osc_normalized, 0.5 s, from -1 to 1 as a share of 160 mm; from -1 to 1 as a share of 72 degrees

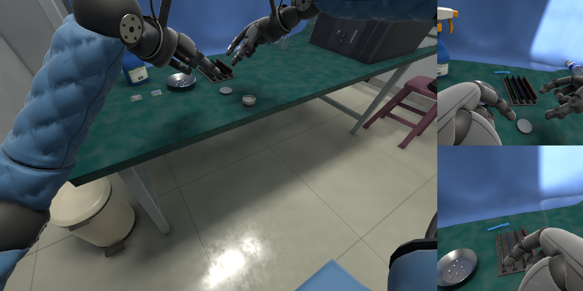R 733 -346 124, 21 63 -75, 90 -43 -10, 41, tips 17 7 124, 27 85 125, 6 44 75, -13 40 67. L 641 -210 155, -8 -77 -63, -99 1 12, 41, tips 17 -7 124, 27 -85 125, 6 -44 75, -13 -40 67. Camera 269 -40 319, 60 -33 -73, -48 -88 0

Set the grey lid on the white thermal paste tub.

[-0.006, -0.004, -0.247, 0.000, 0.000, 0.000, 0.15, 0.000, 0.000, 0.000, 0.000, 0.000, 0.000, 0.000, 0.000, 0.000, 0.000, 0.000, 0.000, -0.003, 0.003, -0.254, 0.000, 0.000, 0.000, 0.16, 0.000, 0.000, 0.000, 0.000, 0.000, 0.000, 0.000, 0.000, 0.000, 0.000, 0.000, 0.000]
